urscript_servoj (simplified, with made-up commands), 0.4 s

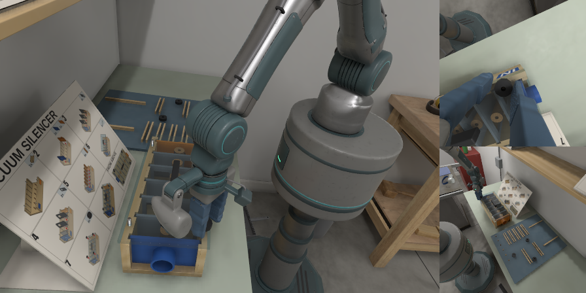R joints -52 42 103 0 34 82, 374 432 128, 0 0 -100, 51 86 0, 38. Torso joints 320. Base. Camera 353 820 621, 2 -81 -58, -98 -12 14
servoj([-0.8994, 0.7291, 1.8035, -0.0028, 0.6008, 1.4380])
rq_move(147)
set_torso([0.320])
set_base([0.000, 0.000, 0.0000])

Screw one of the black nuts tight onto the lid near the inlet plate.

servoj([-0.9236, 0.7161, 1.8319, -0.0004, 0.5880, 0.4892])
